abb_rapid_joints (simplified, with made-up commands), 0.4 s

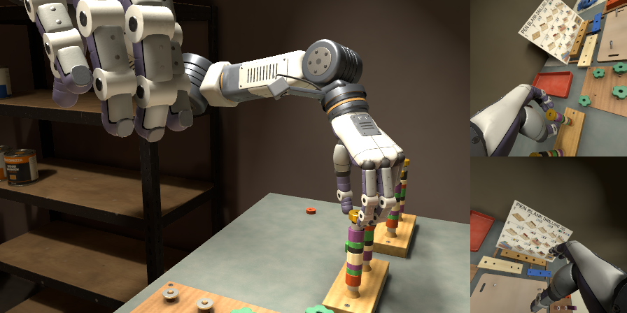R joints 79 6 -66 80 -140 94 -118, 633 53 356, 0 0 -100, 100 0 0, 96, tips 15 -12 123, 21 106 124, 4 106 125, -13 107 122, -28 104 102. L joints 19 50 -5 83 65 -67 -26, 565 458 153, -1 0 -100, -93 37 1, 30, tips 15 -24 124, 24 -69 125, 6 -69 125, -10 -40 63, -22 -40 56. Torso joints 854. Camera 870 -72 387, -70 67 -25, 69 72 0
T_ROB_R: MoveAbsJ [79.1,5.6,-66.5,80.2,-139.8,94.1,-117.7], v10, fine, tool0;
T_ROB_R: g_MoveTo 96.0;
T_ROB_R: Set_thumb [15.0,-12.0,123.1];
T_ROB_R: Set_index [21.1,105.6,124.2];
T_ROB_R: Set_middle [4.0,106.3,125.3];
T_ROB_R: Set_ring [-12.5,106.7,121.6];
T_ROB_R: Set_little [-28.1,104.4,102.2];
T_ROB_L: MoveAbsJ [18.5,50.0,-4.8,83.3,65.0,-67.1,-25.7], v10, fine, tool0;
T_ROB_L: g_MoveTo 30.1;
T_ROB_L: Set_thumb [15.0,-24.2,124.3];
T_ROB_L: Set_index [23.9,-69.3,125.1];
T_ROB_L: Set_middle [6.1,-69.4,125.4];
T_ROB_L: Set_ring [-9.7,-40.1,62.9];
T_ROB_L: Set_little [-21.5,-39.6,56.3];
Set_torso [854.3];

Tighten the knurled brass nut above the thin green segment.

T_ROB_R: MoveAbsJ [79.0,5.6,-66.6,80.1,-139.9,94.0,-117.7], v10, fine, tool0;
T_ROB_L: MoveAbsJ [15.6,39.6,-2.3,96.3,21.3,-77.9,33.2], v150, fine, tool0;
T_ROB_L: g_MoveTo 30.2;
T_ROB_L: Set_thumb [15.1,-24.0,124.3];
T_ROB_L: Set_index [24.0,-69.6,125.0];
T_ROB_L: Set_middle [6.1,-69.5,125.7];
T_ROB_L: Set_ring [-9.7,-40.1,65.6];
T_ROB_L: Set_little [-21.6,-39.6,59.5];
Set_torso [855.2];
